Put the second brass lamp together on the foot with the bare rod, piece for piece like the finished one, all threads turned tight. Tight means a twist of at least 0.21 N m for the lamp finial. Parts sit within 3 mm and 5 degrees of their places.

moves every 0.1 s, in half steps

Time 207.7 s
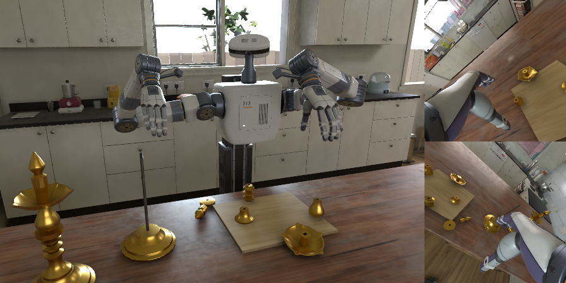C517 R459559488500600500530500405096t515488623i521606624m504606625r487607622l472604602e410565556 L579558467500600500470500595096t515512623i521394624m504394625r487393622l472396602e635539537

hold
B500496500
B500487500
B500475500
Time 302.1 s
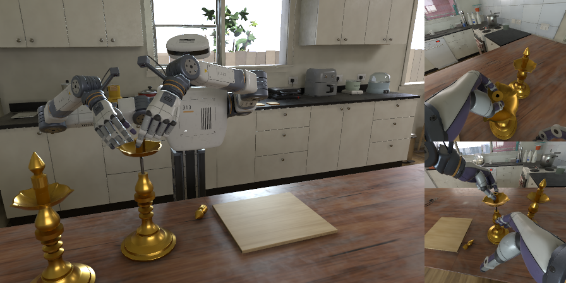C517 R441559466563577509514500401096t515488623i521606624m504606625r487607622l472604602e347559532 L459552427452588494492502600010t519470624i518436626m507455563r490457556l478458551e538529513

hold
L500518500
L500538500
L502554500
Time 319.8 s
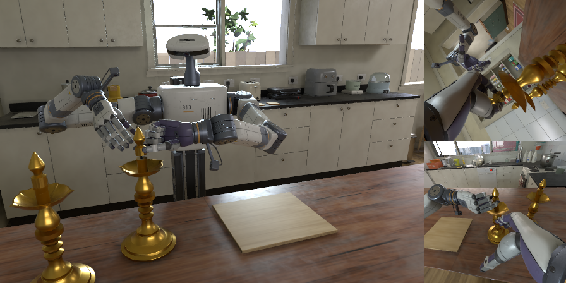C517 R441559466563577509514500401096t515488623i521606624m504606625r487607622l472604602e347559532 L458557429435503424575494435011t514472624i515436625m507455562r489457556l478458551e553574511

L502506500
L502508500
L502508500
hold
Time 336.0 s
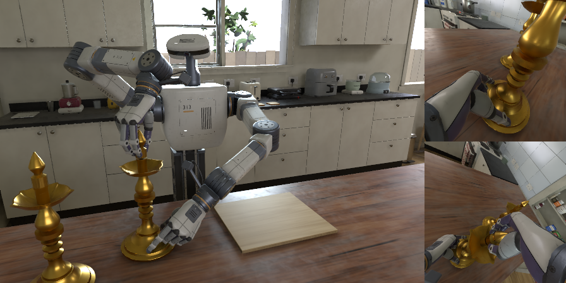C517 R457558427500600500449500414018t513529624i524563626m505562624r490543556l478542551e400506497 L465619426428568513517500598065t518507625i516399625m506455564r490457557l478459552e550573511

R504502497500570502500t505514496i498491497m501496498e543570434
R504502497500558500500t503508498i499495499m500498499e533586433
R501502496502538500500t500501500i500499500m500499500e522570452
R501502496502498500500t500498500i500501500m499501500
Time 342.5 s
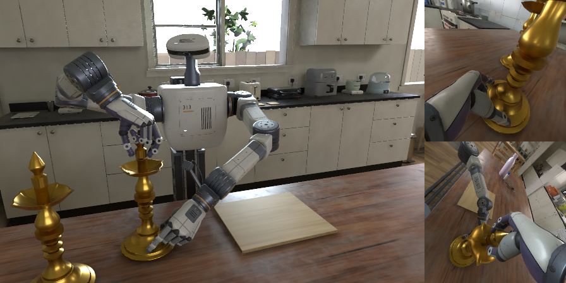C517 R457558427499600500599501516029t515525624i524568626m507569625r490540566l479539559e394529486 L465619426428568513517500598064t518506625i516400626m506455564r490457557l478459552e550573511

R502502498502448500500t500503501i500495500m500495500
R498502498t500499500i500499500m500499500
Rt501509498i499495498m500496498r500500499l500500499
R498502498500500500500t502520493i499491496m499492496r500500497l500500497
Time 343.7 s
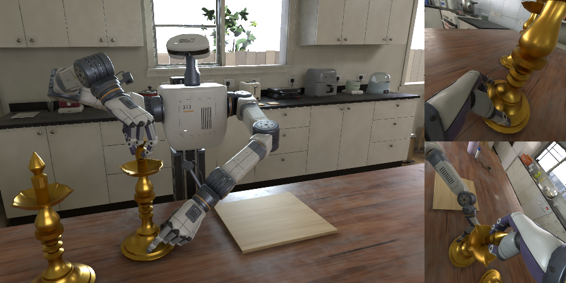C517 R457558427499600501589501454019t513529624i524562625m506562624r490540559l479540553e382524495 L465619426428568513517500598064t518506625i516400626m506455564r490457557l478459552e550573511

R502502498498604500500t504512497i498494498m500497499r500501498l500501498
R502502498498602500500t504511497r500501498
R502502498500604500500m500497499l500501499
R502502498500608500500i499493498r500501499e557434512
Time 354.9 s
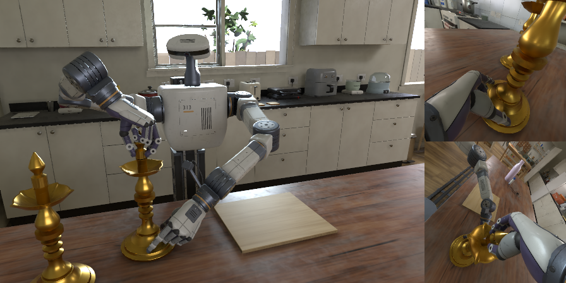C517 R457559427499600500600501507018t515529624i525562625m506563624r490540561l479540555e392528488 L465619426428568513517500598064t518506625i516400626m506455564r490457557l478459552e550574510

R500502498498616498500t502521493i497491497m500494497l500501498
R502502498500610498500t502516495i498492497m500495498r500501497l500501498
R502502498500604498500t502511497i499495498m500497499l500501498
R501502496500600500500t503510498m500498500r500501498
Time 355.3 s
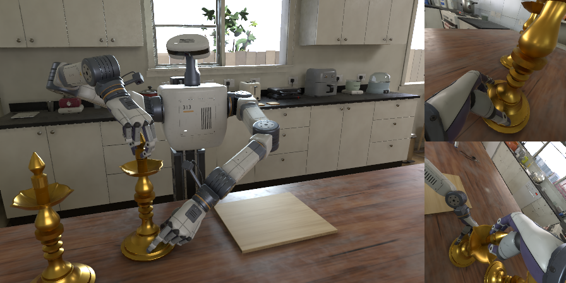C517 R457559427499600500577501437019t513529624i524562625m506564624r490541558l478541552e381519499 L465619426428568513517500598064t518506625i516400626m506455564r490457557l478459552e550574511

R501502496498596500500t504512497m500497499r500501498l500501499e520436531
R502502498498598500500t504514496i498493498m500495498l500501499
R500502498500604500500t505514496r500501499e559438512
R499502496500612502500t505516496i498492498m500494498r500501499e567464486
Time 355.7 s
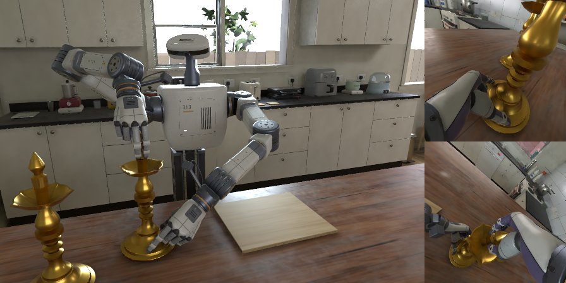C517 R457559427500600500521500402019t513529624i524563625m505564624r490542556l478542551e388506504 L465619426428568513517500598064t518506625i516400626m506455564r490457557l478459552e550574511

R501502496500616502500t505517495i498491497m500493497e568498460
R501502496500612502500i498490497e569520443
R501502496500594502500e564528446
R501502496500578502500t504516495e553544444
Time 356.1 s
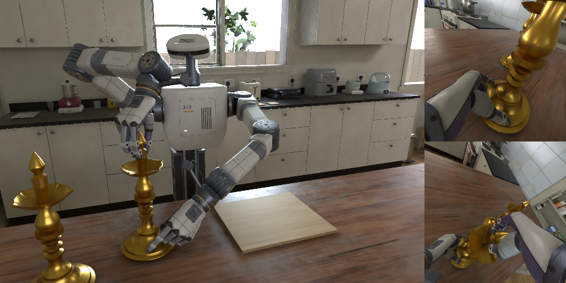C517 R458559427500600500450500413019t514530624i524563625m505564624r490543556l478542551e400508496 L465619426428568513517500598064t518506625i516400626m506455564r490457557l478459552e550573511

R501502496500568502500t504513496i499493498m501495498e544574436
R499502496502552502500t501505499i499497499m500498499e531576444
R499502496502526502500t500499500i500501500m500501500e513552467
R499502496502472502500t500497500i500503500m500503500e477504506
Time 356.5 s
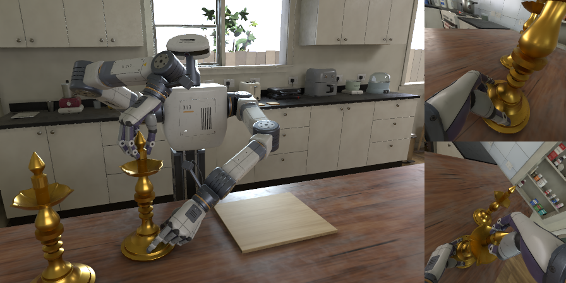C517 R458559427500600499424499435021t513528624i524564625m505565624r490543556l478542551e406520486 L465619426428568513518500598064t518506625i516400626m506455564r490457557l478459552e550573510

R500502498502420500500t501496500i500505500m500504500e434488532
R496502501502390500500t501493500i500507500m500506500r500498503l500499501
R496502499502380500500t501495500m501504501r500498506l501498505e403516539
R495502497500380500500r500499504l500498504e415518537
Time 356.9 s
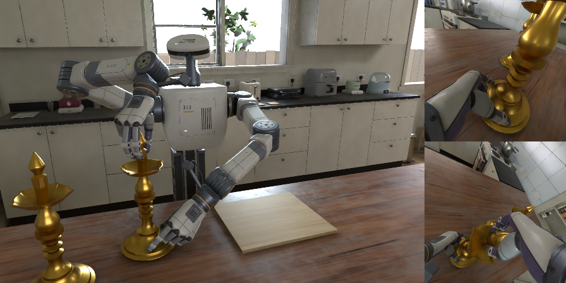C517 R458559427500600500478500402033t514522624i524570625m506571625r490541558l478541552e391520492 L465619426428568513517500598064t518506625i516400626m506455564r490457557l478459552e550574510

R499502496500380500500r499501505l501498504
R500502498500384500500r500500505l500499504
R497502496500390498500r500499505
R495500495502390498500l500500503
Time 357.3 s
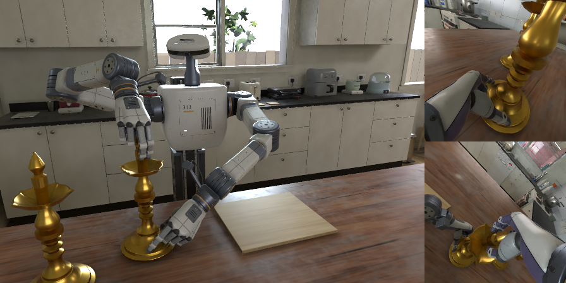C517 R458559428499600500554501416035t514522624i524571625m506571625r490541565l478539558e380526496 L465619426428568513517500598064t518506625i516400626m506455564r490457557l478459552e550573511

R497500494502390498500m500501500
R497502494502390498500
R499504496502388500500e550512463
R499504496502386500500t501504500i500496500m500495500e574488461
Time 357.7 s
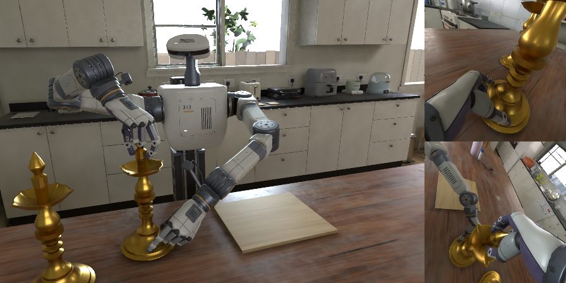C517 R457559427499600500597501475035t514521624i524571625m506572625r490540566l478539560e384531491 L465619426428568513517500598064t518506625i516400626m506455564r490457557l478459552e550573511

R501502496500384498500
R499500496500402498500t500504500i500496500m500495500
R500502498502444498500t500503500i500496500m500495500
R498502498502480500500t500499500i500501500m500499500
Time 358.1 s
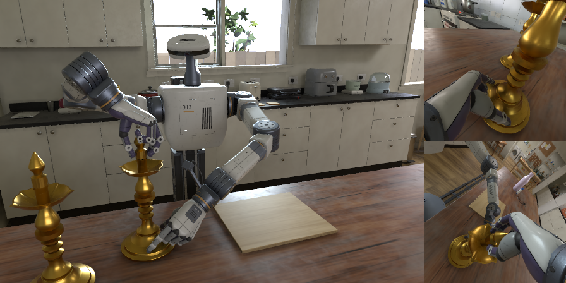C517 R458559427500600500594500535027t515525624i524567625m506567625r490540566l478539560e400530483 L465619426428568513518500598064t518506625i516400626m506455564r490457557l478459552e550573511

R498502498500496502500t501508498i499497499m500497498r500500499l501500499
Rt502522493i498491497m499491496r500500497l501501498
Rt504536485i498482494m499484492l501500497
R500502498500506500500t505538483i498482494m499483493r500500497l501500497
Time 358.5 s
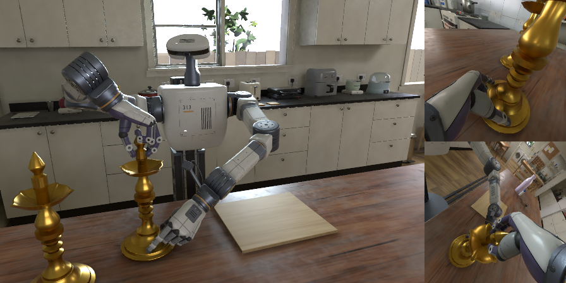C517 R457559427500600500592500539019t515529623i523563624m506562623r490540564l479539558e401530483 L465619426428568513518500598064t518506625i516400626m506455564r490457557l478459552e550573510

R500500498500540500500r500500497l501500498
R500500498500584500500r500500497l501500498
R500502498500610500500t504533486i498485495m500487494r500500497l500500498
R500502498500616500500t504528490i498488496m500489496r500500497l500500498e422452568
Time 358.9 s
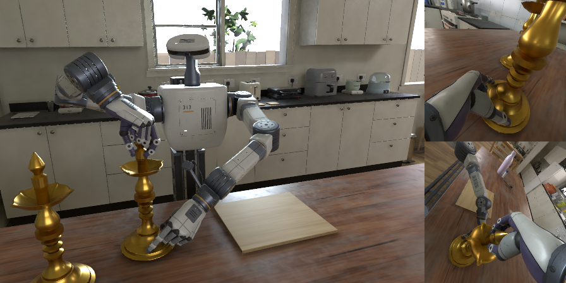C517 R457559427499600500600501493018t515529623i524563625m506562624r490540560l479539555e388528490 L465619426428568513517500598064t518506625i516400626m506455564r490457557l478459552e550573511

R502502498500612498500t503522493i498490497m500491497l500500498
R502502500498606498500t503518494i498493497m500494497r500501498l500501498
R502502500498602500500t503515496i499494498m500495498e491444542
R502502498500598500500t503512497i499496499m500496498r500501498l500501499
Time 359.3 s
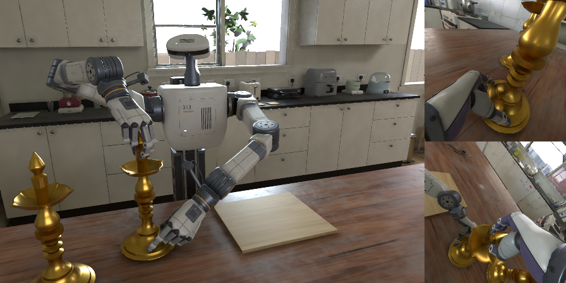C517 R457559427499600500569501428019t514529623i523563624m506562624r491541558l479540552e381517500 L465619426428568513517500598064t518506625i516400626m506455564r490457557l478459552e550573511

R502502498500596500500t503513497i499494499m500495498r499501499l500501499
R502502498500602500500t503515496m500494498r499501499e556430519
R502504498498610502500t504519494i499492497m500492497r499501499l500501499e564452497
R502504498498616502500i499491497r500502499e568488468
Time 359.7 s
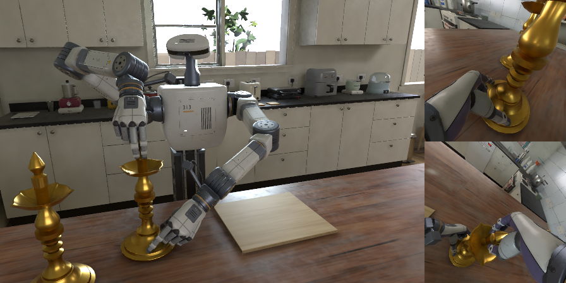C517 R457559427500600501508501400019t514529624i523564625m506563624r490542557l478541551e390505504 L465619426428568513517500598064t518506625i516400626m506455564r490457557l478459552e550574511

R501502496498614502500e568516448
R503502495500600500500t504520494i498490497m499491496e566526446
R503502495500584500500t504520493m499490496e558536447
R503502495500574502500t504519494m500491496e548566437
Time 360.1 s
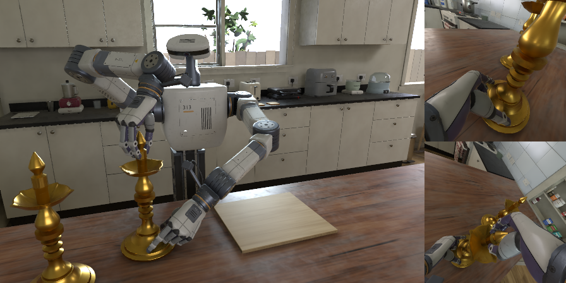C517 R457559427500600500443500418019t514529624i523564625m506563624r490543556l478542551e402509494 L465619426428568513517500598064t518506625i516400626m506455564r490457557l478459552e550574511

R501502496500556502500t502509498i500495499m500496499e532576440
R501502496500534500500t500499500i501500500m501500500e519560458
R501502496500488500500t500498500i500502500m500502500e489518494
R501504496502434502500t501496500i500504500m500504500e448490525
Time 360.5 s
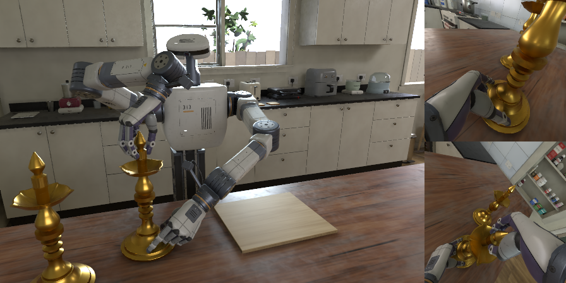C517 R458559427500600499426500432023t513527624i524565625m506565625r490543556l478542551e405520486 L465619426428568513517500598064t518506625i516400626m506455564r490457557l478459552e550573511

R499502496502396502500t501494500i500507500m500506500r500498502l500499502
R496502499502382500500t501495500m500507500r500499504l500499503e403512539
R496502499500380500500m500505500r500497504l501498506e408520540
R498502498500380498500m500502500r500499506l500500504e421520538
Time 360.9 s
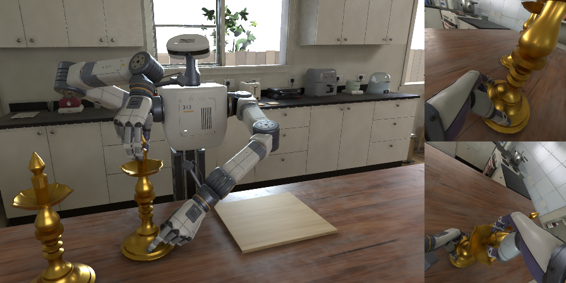C517 R458559427499600501492501400035t514522624i524572625m506572625r490541559l478540554e388520494 L465619426428568513517500598064t518506625i516400626m506455564r490457557l478459552e550573511

R499500496500382498500r500500504l500500502
R497500494500386498500m500499500r500500504l500500502
R497502494500390498500
R497502494502392498500r500500502e499546480
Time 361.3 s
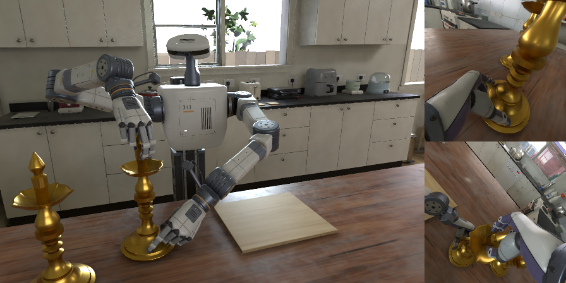C517 R458559427499600500565501424035t514522624i524572625m506572625r490540565l478540558e380527496 L465619426428568513517500598064t518506625i516400626m506455564r490457557l478459552e550573511

R497502496502392500500l500500501
R499504496502388500500r500500501
R499504496502386498500t501506500i500496500m500496500l501499502e567494462
R499502496502384498500t501509500e590480458
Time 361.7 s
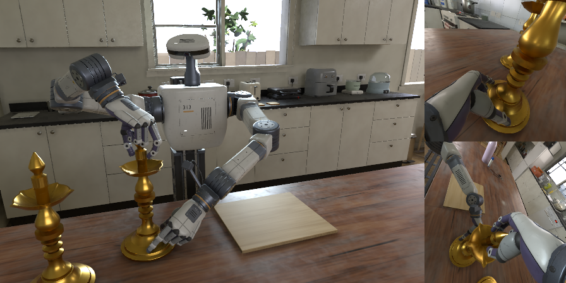C517 R458559427499600500599501489033t514523624i524571625m506571625r490540566l478539559e387531489 L465619426428568513517500598064t518506625i516400626m506455564r490457557l478459552e550573511

R499498496500394498500t501503500i500496500m500496500
R502500498500430500500t500502500i500496500m500496500
R500502498500470500500t500497500i500496500m500496500
R498502498t500499500i500501500m500501500
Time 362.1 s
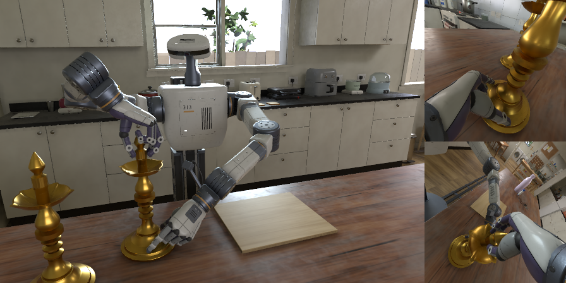C517 R458559427500600499592500538025t515525624i524565625m506565625r490540566l479539560e401530483 L465619426428568513518500598064t518506625i516400626m506455564r490457557l478459552e550573510

Rt500510498i499497499m500497499r500500499l500501499
Rt502526492i498489497m500490496r500500497l500500497
Rt504538484i498482494m499482492l501500497
R500502498502506500500t504538482i498482493r500500497l501500497
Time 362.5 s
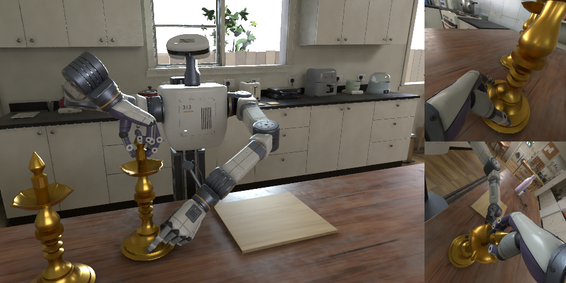C517 R457559427500600499592500539019t516529623i523563625m506563624r490540564l479539557e401530483 L465619426428568513517500598064t518506625i516400626m506455564r490457557l478459552e550573511

R500502498500540502500t504537483m499483492r500500497l501501497
R502502498500582502500t504534485i497484494m500485493r500500497
R502502498500610500500t503530488i497486496m501487495r500500497l500500498
R502502498500618498500t503526490i498489497m501489496r500500497l500500498e422456566
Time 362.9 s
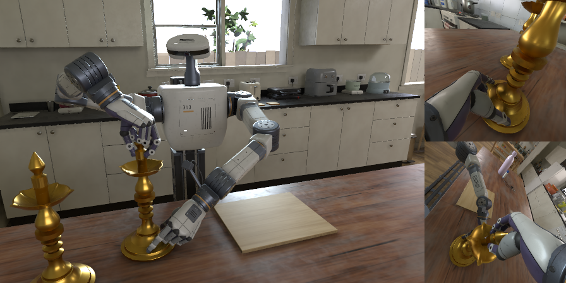C517 R457559427499600500600501494018t515530624i524563625m505563624r490540560l479540554e389527490 L465619426428568513517500598064t518506625i516400626m506455564r490457557l478459552e550573511

R502502498498614498500t503522492i498490497m500491496l500500498
R502502498498606498500t502518495i499492498m500493498r500501498l500501498
R502504498500602500500t503514496i499494498m500495498e493444542
R501504496500598500500t503512497i499495499m501496499r499501499l500501499
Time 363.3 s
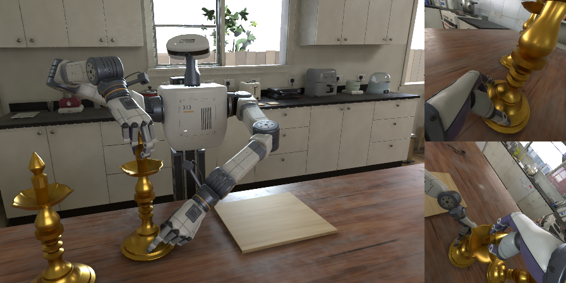C517 R457559427500600500569501428019t514529624i524563625m506563625r491541558l479540552e382517501 L465619426428568513517500598064t518506625i516400626m506455564r490457557l478459552e550574511

R501504496500596500500t504510498i499496499r499501499l500501499
R502504498498602502500e556430517
R500504498500608502500t504513497m500495498r500501499e562456493
R501504496500614502500t504512497i498495498r500501499e565488466
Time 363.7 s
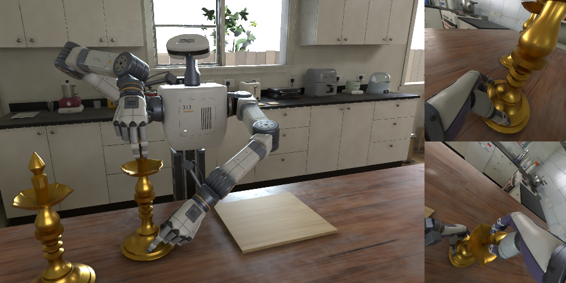C517 R457559427500600500508500400019t514529624i524563625m506564625r490542557l478541551e390505504 L465619426428568513518500598064t518506625i516400626m506455564r490457557l478459552e550573510

R501504496500614502500e570516447
R501504496498600502500e566528446
R501504496498586502500t504513496i499494498m500494498r500501500e557540443
R501502496500574502500i499493498m500493498e547570433
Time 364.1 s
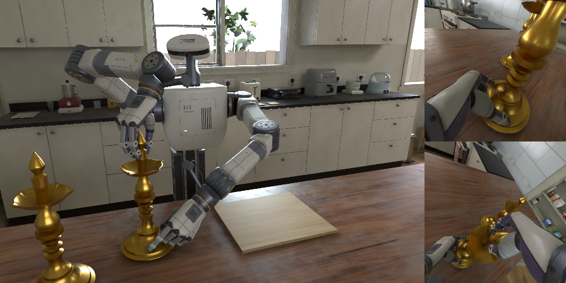C517 R458559427500600499443499418019t514529624i524564625m506564625r490542556l478541551e402509494 L465619426428568513517500598064t518506625i516400626m506455564r490457557l478459552e550574511

R501504496502556502500t502506499i499497499m500497499e534578439
R499504496502532500500t500499500i500501500m500500499r500499500e519560460
R499502496502482502500t500497500i500503500m500503500e486512498
R499504496502430502500t500495500i500505500m500504500e444488528
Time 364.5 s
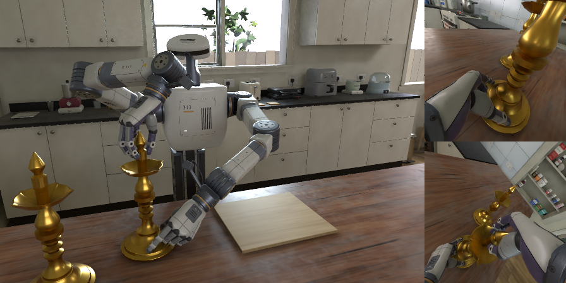C517 R458559427500600500428500431023t514528624i524565625m506566625r490542556l478541551e404519487 L465619426428568513518500598064t518506625i516400626m506455564r490457557l478459552e550573511

R498502498502394500500t501493500i500506500m500506500r500499502l500499502
R496502499500382500500t501495500r500499504l500498505e403514539
R496500499500380500500m500503500l500499504e409520538
R498502498500380500500r500499506e425522533
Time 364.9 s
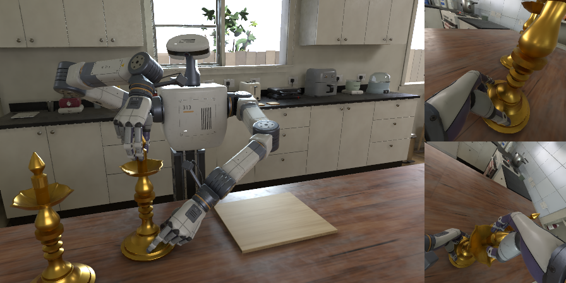C517 R458559427499600500494500400035t515522624i524571625m506572625r490541560l478540555e388520494 L465619426428568513517500598064t518506625i516400626m506455564r490457557l478459552e550573511

R500500498500382498500l500500502
R497502494500388498500r500500504
R495502495500390498500r500500502
R497502494502390500500r500500502l501500502
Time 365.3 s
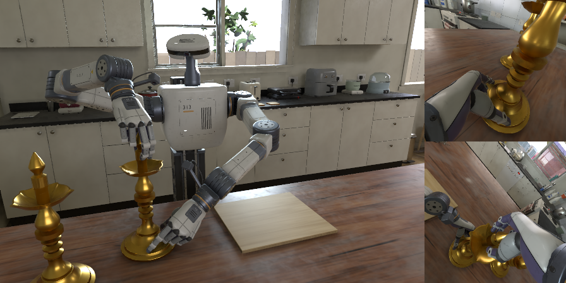C517 R458559427499600500566501425035t515522624i524571625m506572625r490540565l478540557e379527496 L465619426428568513517500598064t518506625i516400626m506455564r490457557l478459552e550573511

R497502494502390500500e524540465
R499502496502388500500e546520462
R499504496502386498500t500504500i500496500m500496500l500499502e568496460
R499500496502384498500l500499501e594482457
